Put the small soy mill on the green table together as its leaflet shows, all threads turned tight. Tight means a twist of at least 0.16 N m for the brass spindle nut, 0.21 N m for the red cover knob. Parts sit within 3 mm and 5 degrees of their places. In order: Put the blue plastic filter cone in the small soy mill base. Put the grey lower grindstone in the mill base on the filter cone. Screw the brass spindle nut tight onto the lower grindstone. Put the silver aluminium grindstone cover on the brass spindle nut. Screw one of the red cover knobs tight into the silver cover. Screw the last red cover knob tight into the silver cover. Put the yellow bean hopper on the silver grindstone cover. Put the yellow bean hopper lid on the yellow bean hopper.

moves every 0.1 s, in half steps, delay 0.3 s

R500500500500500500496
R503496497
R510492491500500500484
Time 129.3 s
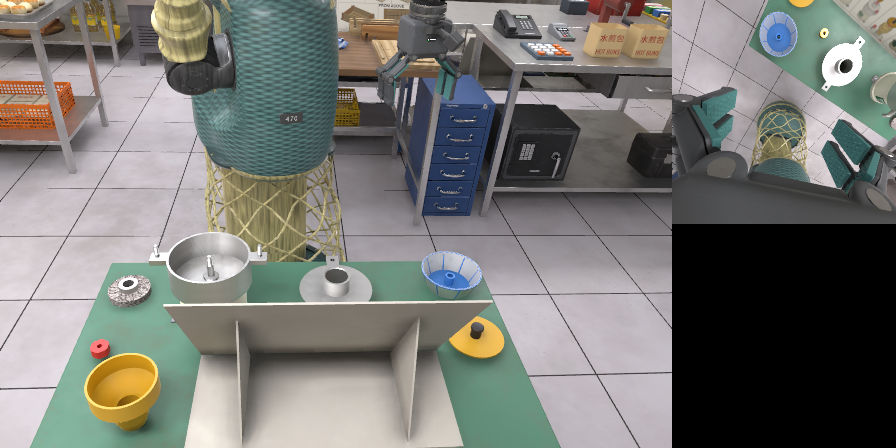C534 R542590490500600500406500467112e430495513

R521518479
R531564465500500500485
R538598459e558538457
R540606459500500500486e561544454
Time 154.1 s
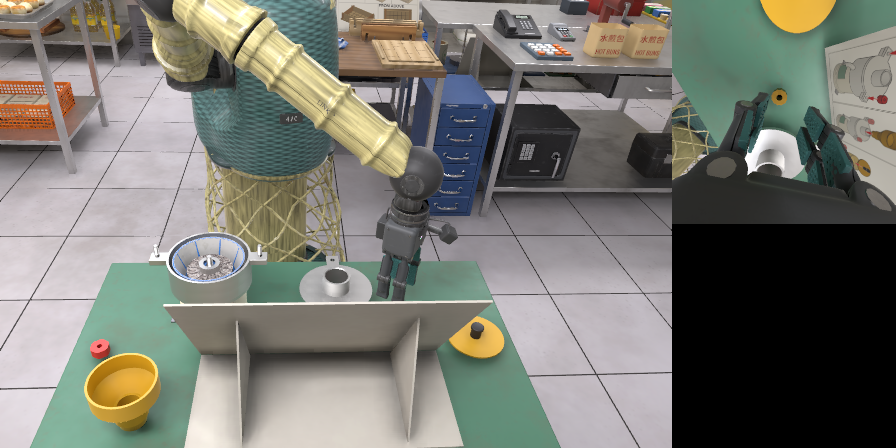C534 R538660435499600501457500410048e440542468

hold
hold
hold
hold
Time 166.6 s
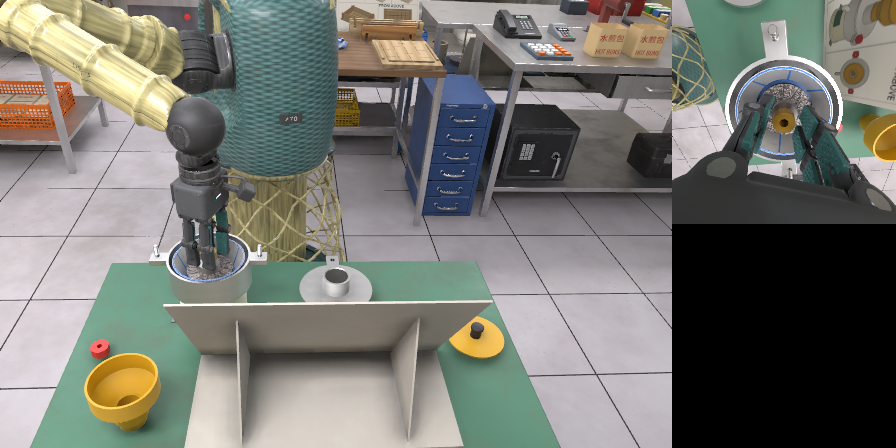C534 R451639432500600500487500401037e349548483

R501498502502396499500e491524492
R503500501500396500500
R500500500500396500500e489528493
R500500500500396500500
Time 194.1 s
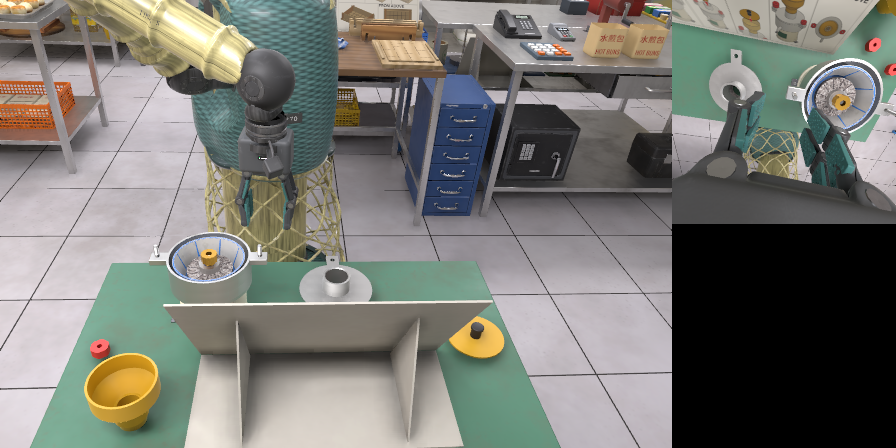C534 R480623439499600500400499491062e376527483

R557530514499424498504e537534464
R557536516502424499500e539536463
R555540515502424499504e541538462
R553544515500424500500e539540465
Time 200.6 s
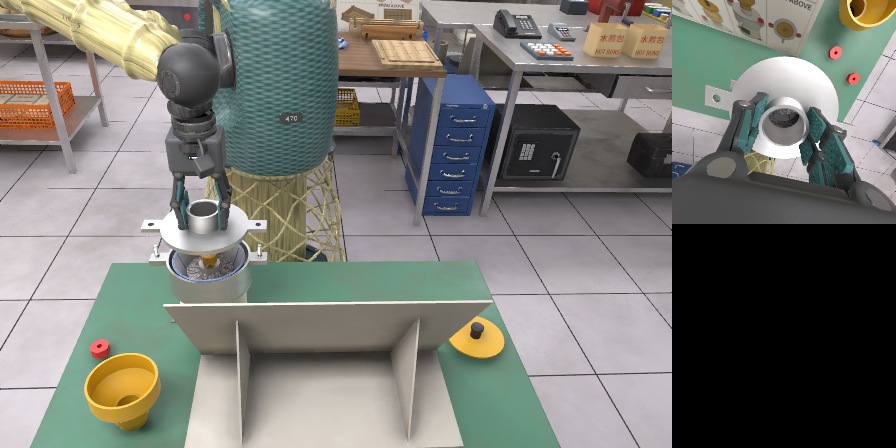C534 R451620431500600500400500493051e350536490

hold
R503494501
hold
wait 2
R501510502
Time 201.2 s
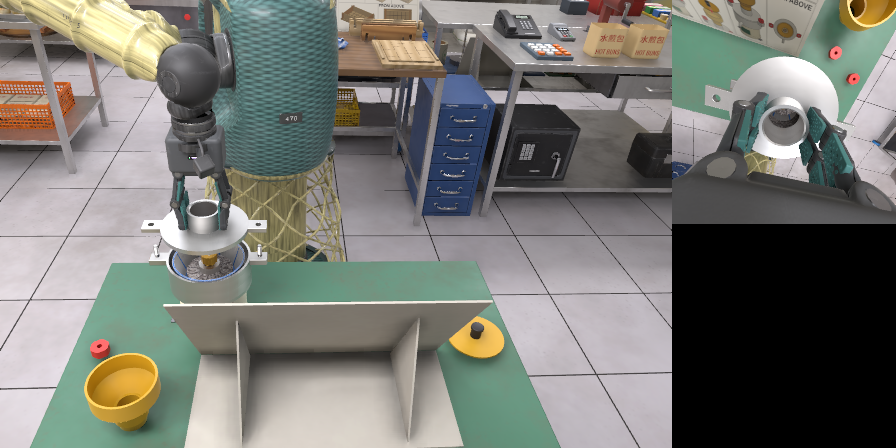C534 R451620431500600500400500493051e350535490

R501524502500502500500
R501530502
R501526502e501512491
R501524502
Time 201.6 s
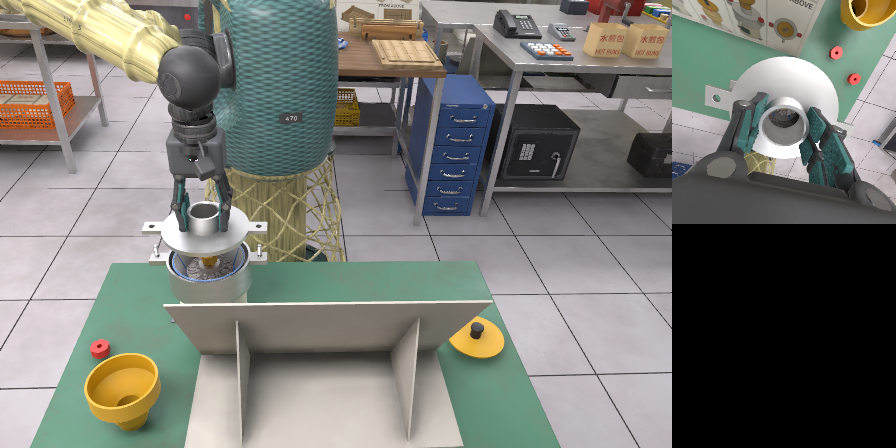C534 R451623432500600500400500494051e351536490

R501524502
R501524502
R501522502
R501518502
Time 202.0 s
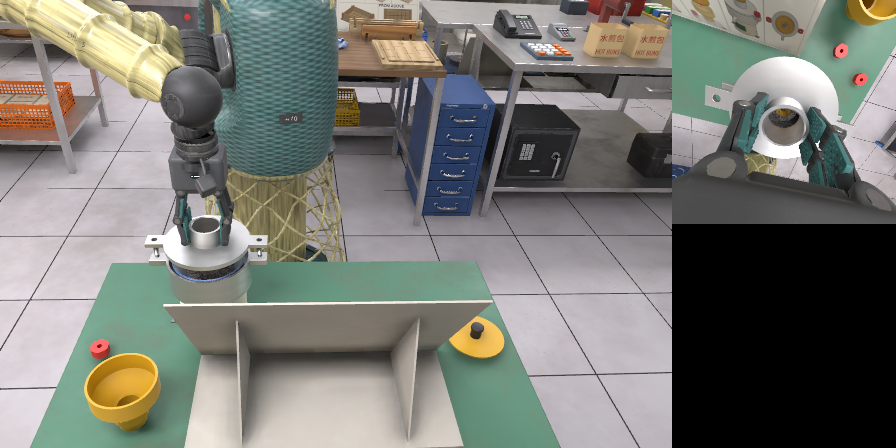C534 R451630431500600500400500494051e351538488

R503516501
hold
R501500502
hold
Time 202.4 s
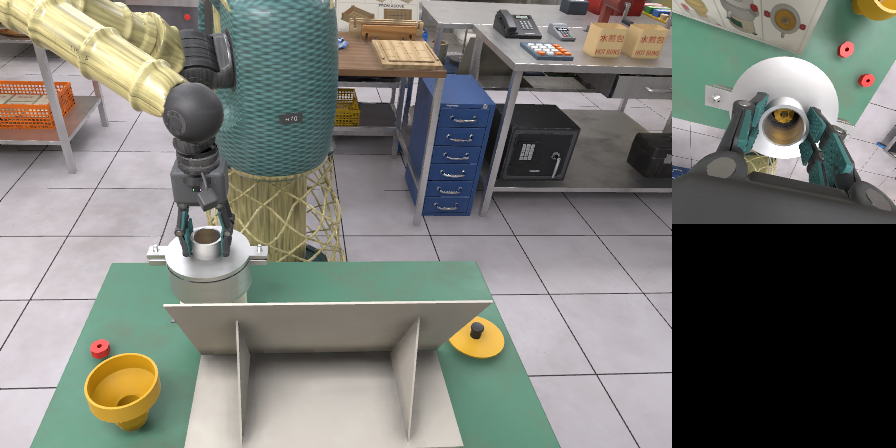C534 R451635432500600500400500494051e352539486

hold
R501502502500500500517
hold
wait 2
R500500500
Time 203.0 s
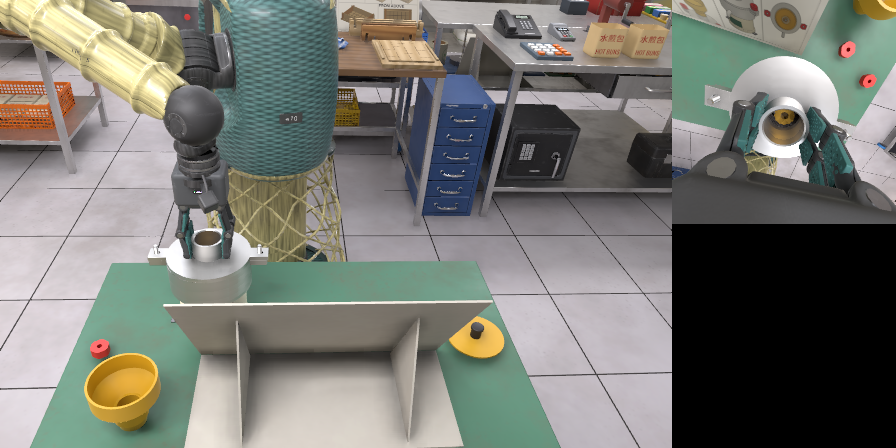C534 R451635432500600500400500494056e352539486

Re497506497
hold
hold
hold
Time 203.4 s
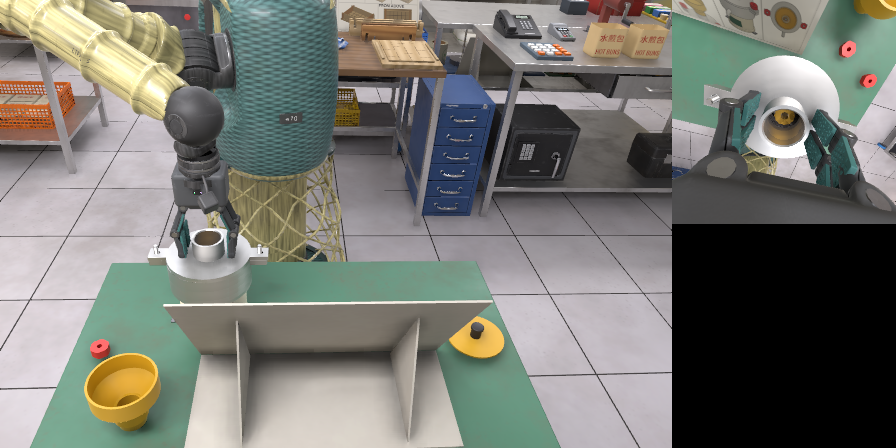C534 R451636432500600500400500494068e352540486

R503464501
R496432495500500500496e493482519
R478428469500496500500e486494517
R454448439501490502494e481510508
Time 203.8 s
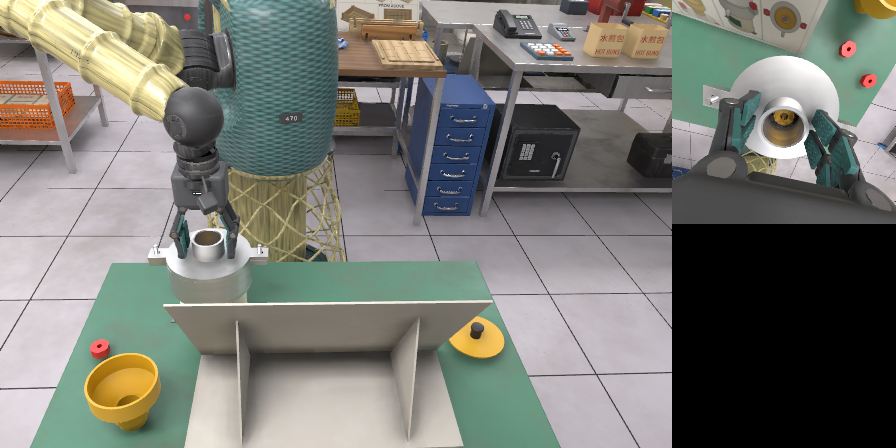C534 R451635432500600500400500494068e351539487

R436482413501488502500e482524495
R427512399500488500494e485534486
R431544404500488500500e491542478
R438570414501488502496e496546472
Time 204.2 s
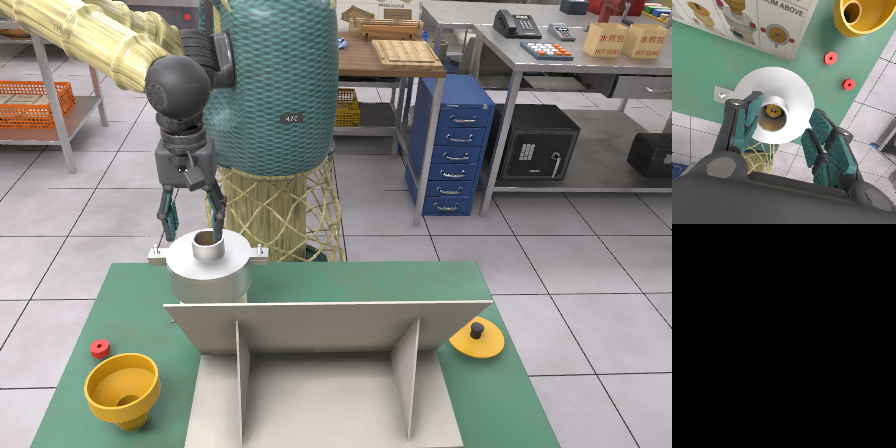C534 R445622423500600500401500489059e348540489

R450596434499490503500e499550469
R464614452498490501500e499550471
R480620475498492501500e502548472
R490616488498494501500e504542474
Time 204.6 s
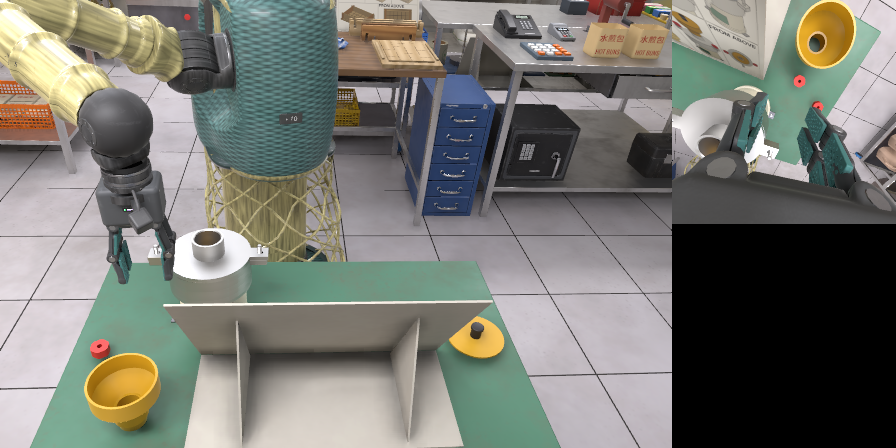C534 R430632403500600501402500481050e346550483

R497596499498496501500e506534479
R501568502
R503534501497498499500
R503510501
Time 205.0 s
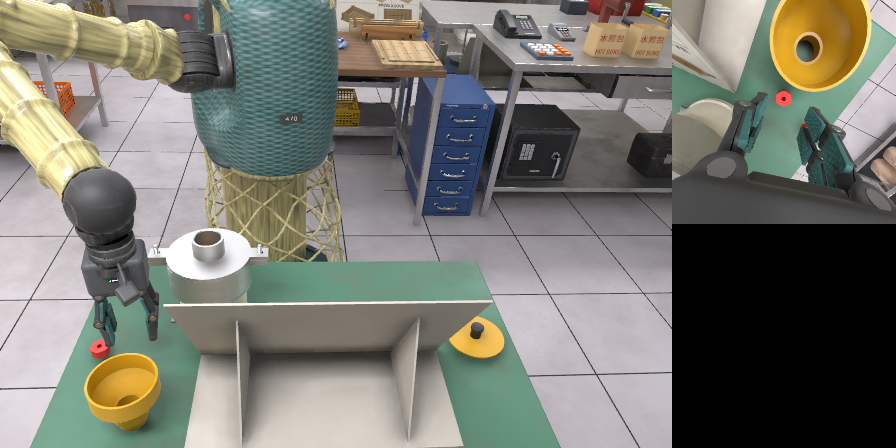C534 R426657398500600501403500476050e348559477

hold
hold
hold
R503522501
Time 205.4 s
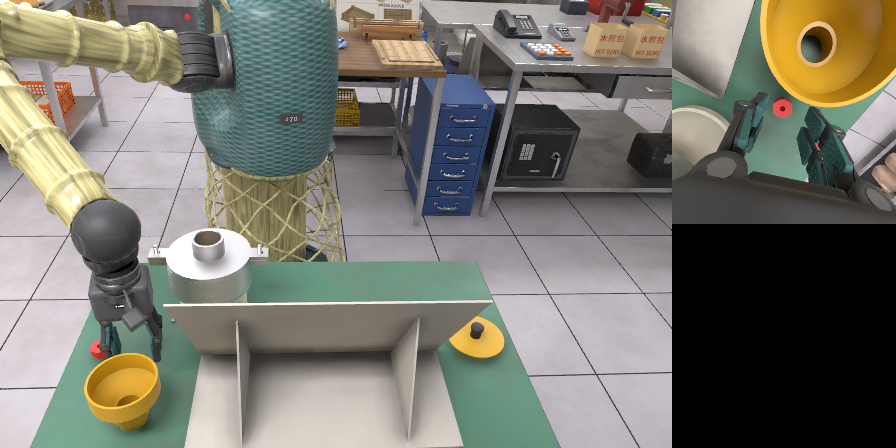C534 R426664398500600500403500475050e348561476

R504544501
R504546501
R502532499e503516491
R501514502
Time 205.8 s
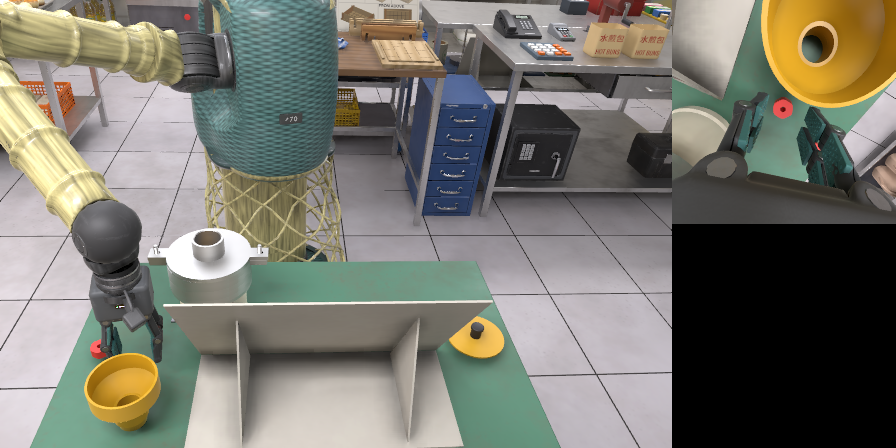C534 R427667398500600500403500475050e349562475

R501504502
hold
R502500499500500500460
R500498500500500500460
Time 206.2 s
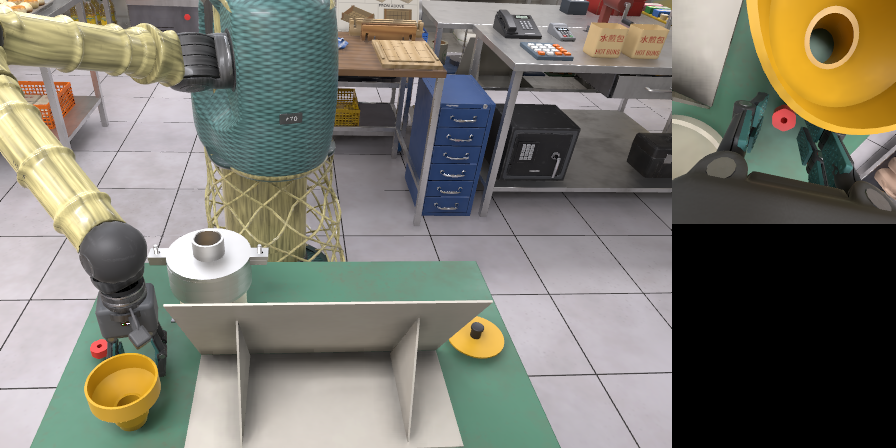C534 R427673398500600500403500475050e350564474

R501498502500500500460
R501498502500500500468
hold
hold
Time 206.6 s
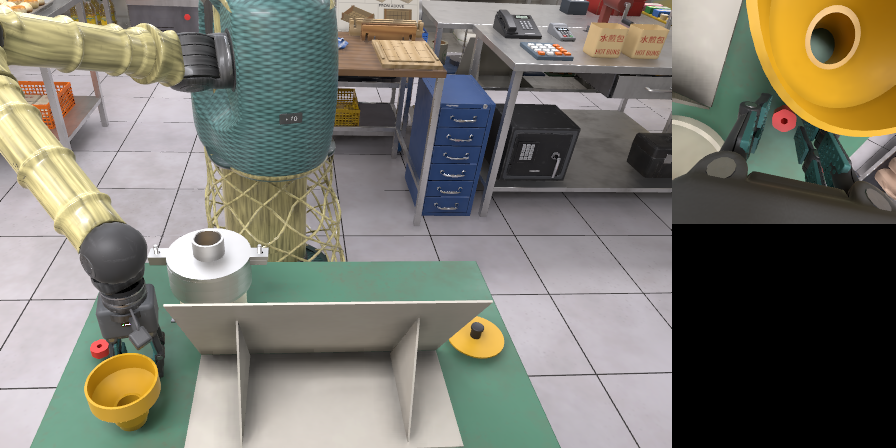C534 R427673398500600500403500475027e350564474

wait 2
R503472501500486500500
R503444501500468500500
R502428508500448500500e481486519
R502426514500434500500e477492520
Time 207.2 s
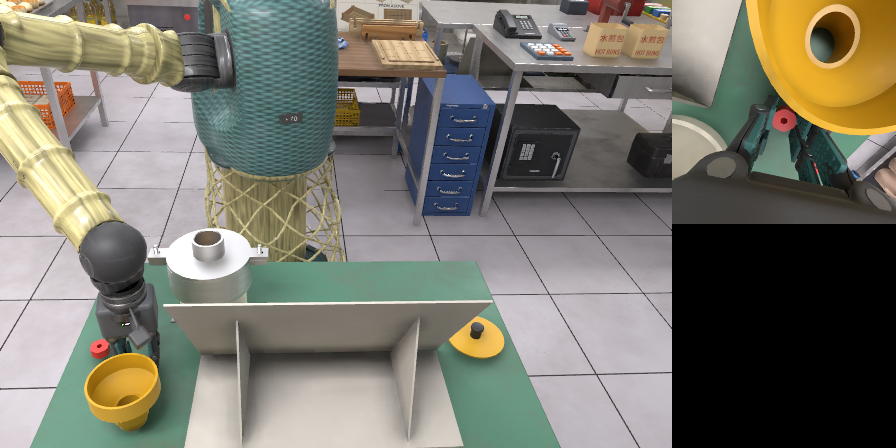C534 R427673398500600501404500473027e349563474

R500428515501426502500e477492520
R501426516501424502500e479492519
R503428518502424499500e481490519
R504430520502424499500e483490518
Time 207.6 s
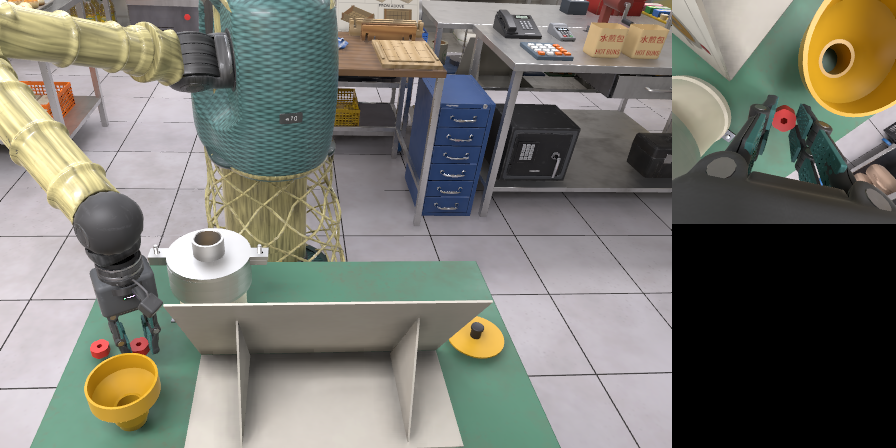C534 R427657400500600500423500436027e344561479

R502432520500424500500e484492515
R503434522501422502500e484494515
R504436526503422501500e484496515
R503442530502424499500e484498515
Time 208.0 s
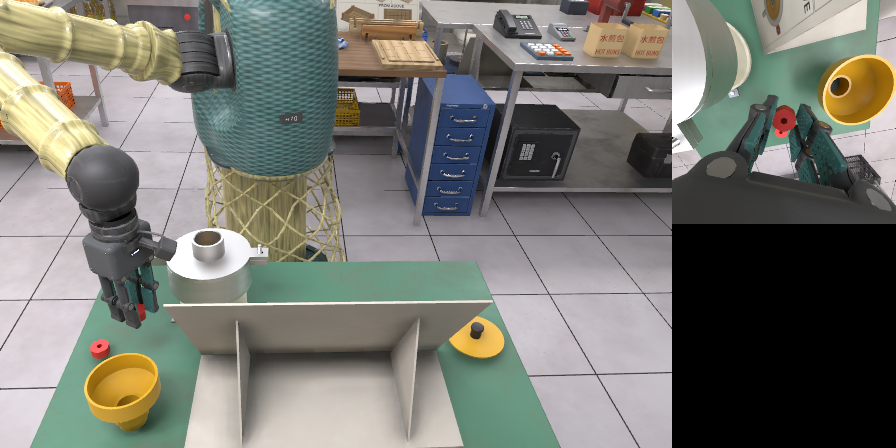C534 R427642404500600500470500405027e340559483

R504448534502424499500e482498516
R504454539500424500500e482500516
R504462547500424500500e478506517
R506470555502424499500e476508518
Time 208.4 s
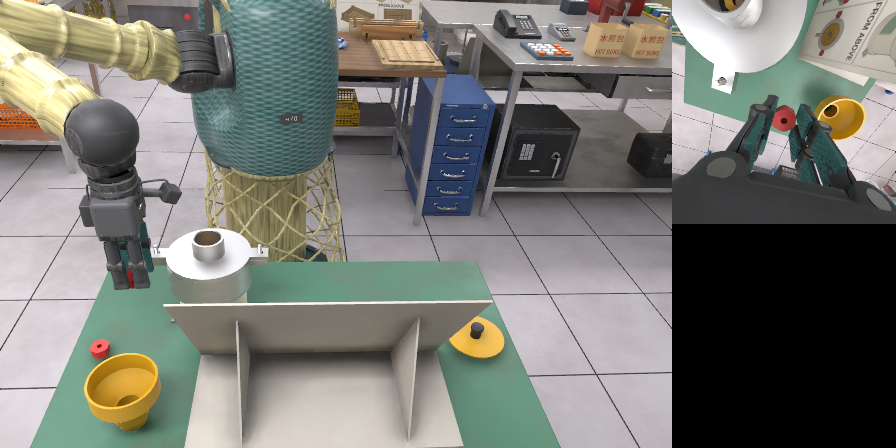C534 R428629409500600500527500404027e336558487

R506478561502422499500e476510518
R505488565503424501500e474514516
R505498563503428501500e474516516
R504506555502434499500e479518513
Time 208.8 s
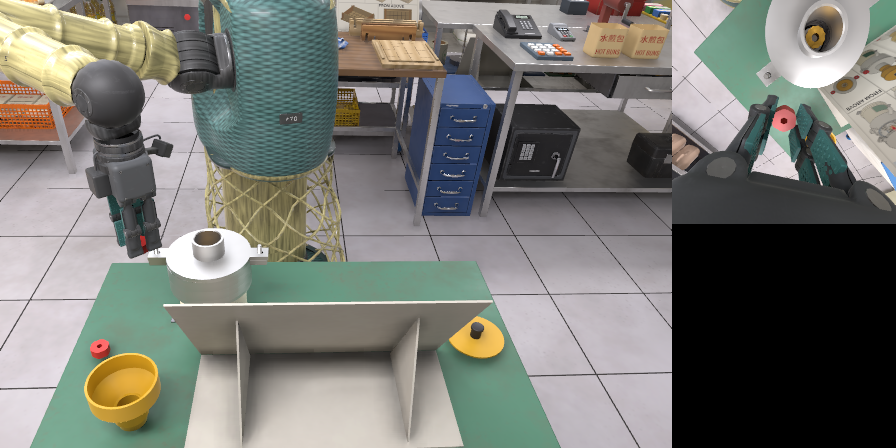C534 R429621420500600500576499435027e331560491

R505520536502448499500e485522505
R503530518502464499500e491518499
R502524506502482499500
hold
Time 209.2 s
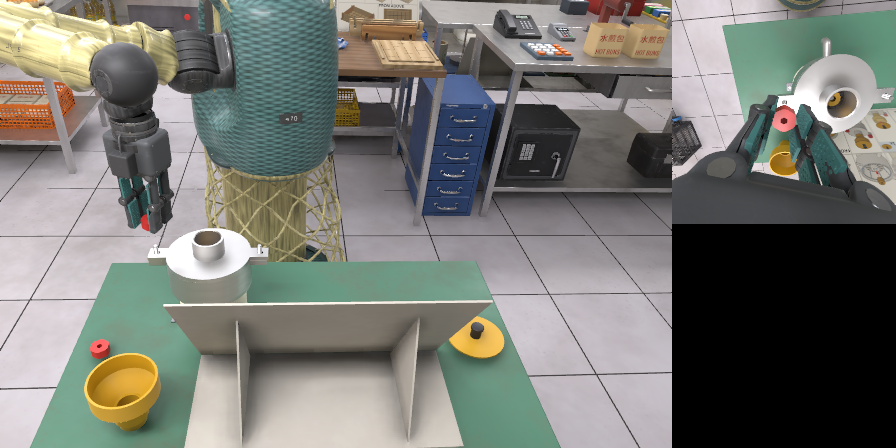C534 R430621433500600500598500481027e326564493

hold
R503498501498500501500
hold
R500500500
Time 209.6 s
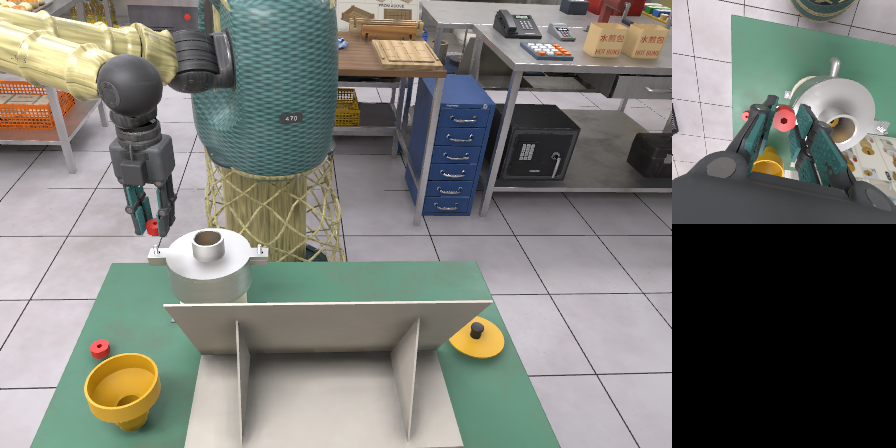C534 R430625434500600501600500493027e326565493

hold
hold
hold
hold
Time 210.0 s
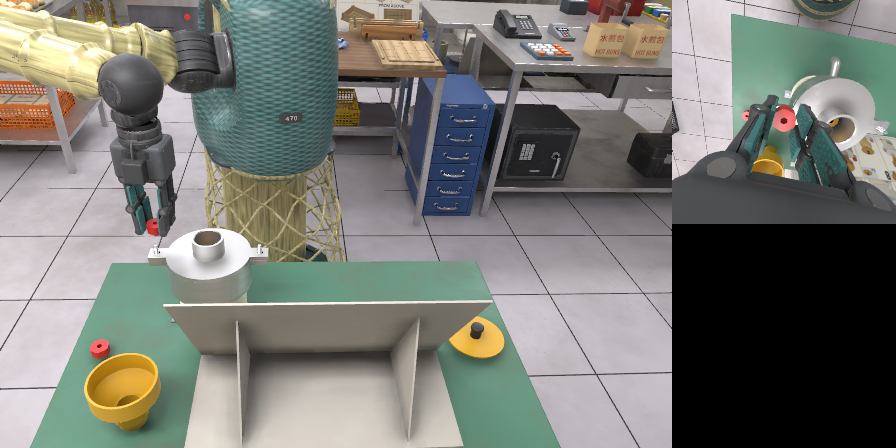C534 R430625434500600500600500493027e325565493

hold
R501504491
R500510481
R500516481
R501518489500496500500
R501516497500478500500
